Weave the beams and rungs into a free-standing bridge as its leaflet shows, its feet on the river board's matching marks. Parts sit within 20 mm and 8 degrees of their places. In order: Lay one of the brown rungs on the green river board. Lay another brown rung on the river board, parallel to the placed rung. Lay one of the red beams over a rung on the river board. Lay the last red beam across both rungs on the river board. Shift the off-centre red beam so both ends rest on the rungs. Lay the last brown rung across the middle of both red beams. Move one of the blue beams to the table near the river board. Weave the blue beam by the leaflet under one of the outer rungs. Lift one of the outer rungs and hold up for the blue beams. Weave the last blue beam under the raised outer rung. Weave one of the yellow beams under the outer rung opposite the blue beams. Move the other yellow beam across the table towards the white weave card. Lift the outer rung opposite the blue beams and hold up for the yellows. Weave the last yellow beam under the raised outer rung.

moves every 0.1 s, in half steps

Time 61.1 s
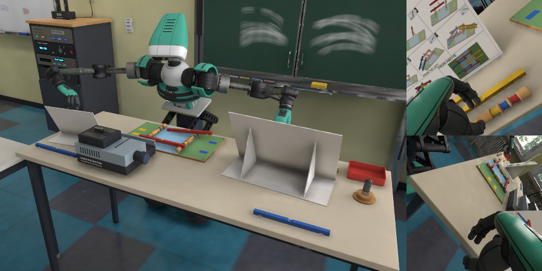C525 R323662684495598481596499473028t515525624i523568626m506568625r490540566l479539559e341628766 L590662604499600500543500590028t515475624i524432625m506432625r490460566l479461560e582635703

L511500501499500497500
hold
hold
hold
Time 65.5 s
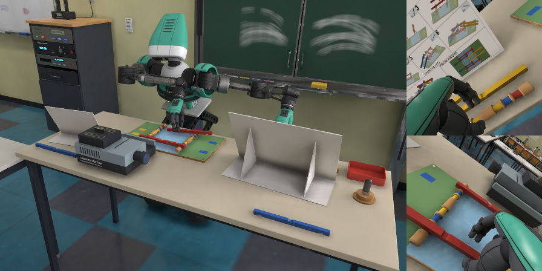C525 R474668641510599496461500408036t515521625i524572626m506572625r490540566l479539559e399616699 L591662604500600500543500590028t515475624i524432625m506432625r490460566l479461560e582635703

R500532500
R500518500
hold
hold
hold
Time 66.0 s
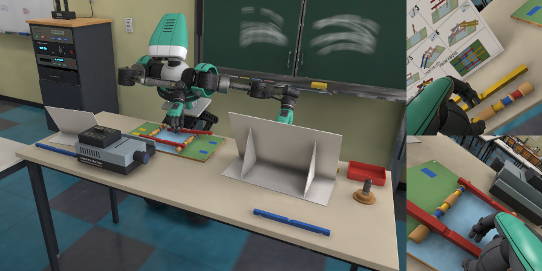C525 R474671641510599496461500408036t515521625i524572626m506572625r490540566l479539559e399618698 L591662604500600500543500590028t515475624i524432625m506432625r490460566l479461560e582635703

R500498500t500506500i500493500m500495500 L497516496t500502500i500498500m500498500
R500496500 L495532491
Rt500506500i500493500m500495500 L495546491500498500500
Rt500505500i500493500m500495500 L496550494
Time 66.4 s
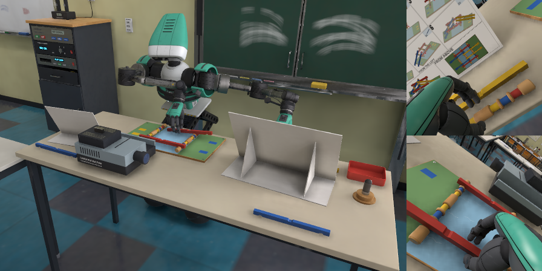C525 R474671641510599496461500408023t515528625i524564626m506567625r490540566l479539559e399618698 L591669603500600500542500591032t515476624i524430625m507430625r490460566l479461560e582636703

Rt500505500i500493500m500495500 L496544498
Rt500504500i500493499m500495500 L498532499
Rt500505500i500493499m500495500
Rt500501500i500498500m500495500 L501512503m500499501
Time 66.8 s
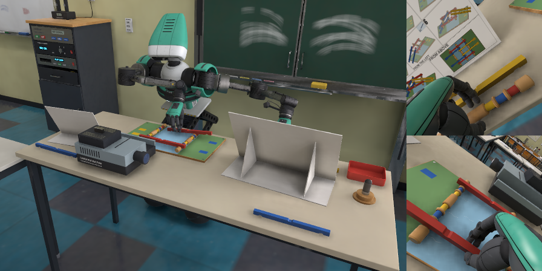C525 R474670642510599495461500408012t515532625i524558626m506560625r490540566l479539559e399618698 L590673602500600499542501591032t515477624i524430625m506430624r490460566l479461560e582636704

Rm500495500
R501498498t500500499m500495500
R500478500t500504499i500497499m500499499e501482503
R495458502t501512497i499493498m500497498r500500499l500500499 Lm500499502
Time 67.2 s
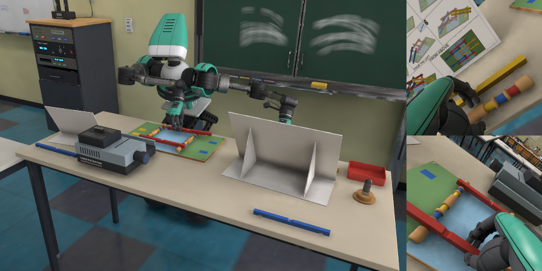C525 R473668642510599496461500408011t515531625i524557626m507557625r490540566l479539559e399617698 L590673602500600498542502591031t515476624i524430625m506431625r490460566l479461560e582637704

R468452515503502508500t501520494i498491496m499494496r500500497l500500497
R441466529508504515500t502523492i497488496m499491496l501500497
R434482530508506515500r500500497 Lm500499501
R448494524508504511500t503521493i498489496r500500497l501501498
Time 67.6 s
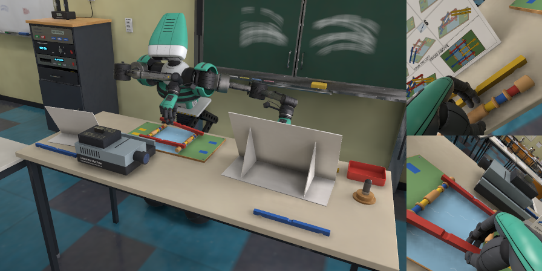C525 R462662647502600499458500409009t515533624i523557626m506557625r490540562l479539556e393612701 L590673602500600498542502591031t515476624i524430625m506430626r490460566l479461560e582636704

R471500513505502507500l500500498
Rr500500497l500500498 Lm500498500
Rl500500498
Rr500501497l500501498
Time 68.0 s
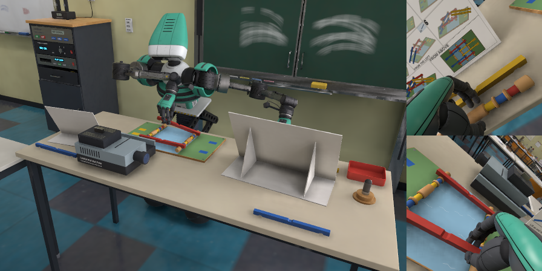C525 R460662648500600501458501409009t515533624i524557626m506557625r490540559l479540553e391612702 L590673602499600498542502591031t515476624i524430625m506430625r490460566l479461560e582636704

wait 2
Rr499501499l500501498
R502502496 Lm501498501
hold
Rr500501499
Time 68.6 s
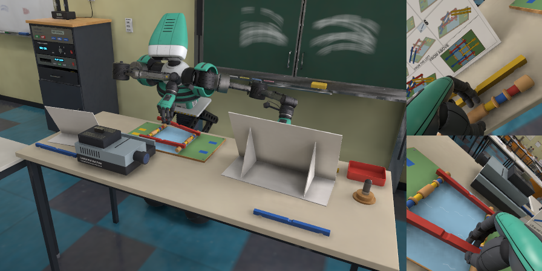C525 R460662648500600501458501409009t515533624i524557626m506557625r490542556l478542551e391612702 L590673602499600498542502591032t515476624i524430625m506430626r490460566l479461560e582636704

L500510500m500498502
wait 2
R498508499498502495500 L502504501
R496518498497506492500e485508504 L502498501
R494526499496508489500e482510505 L500496500m500498500
